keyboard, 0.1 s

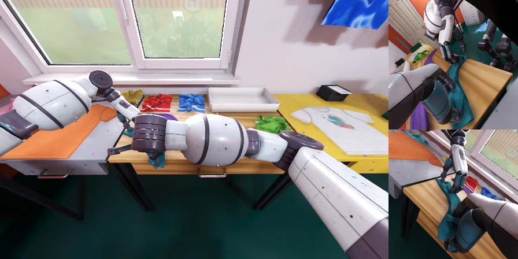R -158 441 334, -2 100 0, -25 0 97, 60, tips 22 18 154, 30 98 155, 6 98 154. L -294 441 484, 1 100 0, -95 1 32, 60, tips 22 -18 153, 30 -98 154, 6 -98 154. Base. Head 0 42. Camera 1223, 0 67 74, 100 0 0

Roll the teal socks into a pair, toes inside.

R> a3 s3 e1 x1 L> s1 e1 x1
